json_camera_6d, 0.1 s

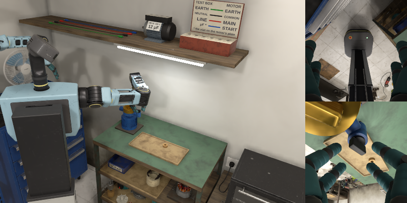R -92 57 1752, 12 98 16, 87 -18 45, 43, tips 17 -29 131, 19 30 131, -19 24 131, -19 -24 132. L -659 -154 1587, -4 89 46, 97 -7 23, 112, tips 19 66 131, 19 -66 131, -19 -66 131, -19 66 131. Base. Camera 1038, 4 -89 -46
{"right": {"position": [-0.092, 0.057, 1.752], "rotation": [-0.471, -0.091, 0.878, 0.874, -0.180, 0.451], "gripper": 0.043, "thumb": [0.017, -0.029, 0.131], "index": [0.019, 0.030, 0.131], "middle": [-0.019, 0.024, 0.131], "ring": [-0.019, -0.024, 0.132]}, "left": {"position": [-0.659, -0.154, 1.587], "rotation": [-0.237, -0.457, 0.858, 0.971, -0.072, 0.230], "gripper": 0.112, "thumb": [0.019, 0.066, 0.131], "index": [0.019, -0.066, 0.131], "middle": [-0.019, -0.066, 0.131], "ring": [-0.019, 0.066, 0.131]}, "base": [0.000, 0.000, 0.000]}

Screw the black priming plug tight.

{"right": {"position": [-0.092, 0.057, 1.752], "rotation": [-0.471, -0.090, 0.878, 0.875, -0.180, 0.450], "gripper": 0.042, "thumb": [0.018, -0.028, 0.131], "index": [0.019, 0.029, 0.131], "middle": [-0.019, 0.029, 0.131], "ring": [-0.019, -0.029, 0.131]}, "left": {"position": [-0.659, -0.154, 1.587], "rotation": [-0.237, -0.457, 0.858, 0.971, -0.070, 0.230], "gripper": 0.112, "thumb": [0.019, 0.066, 0.131], "index": [0.019, -0.066, 0.131], "middle": [-0.019, -0.066, 0.131], "ring": [-0.019, 0.066, 0.131]}, "base": [0.000, 0.000, 0.000]}
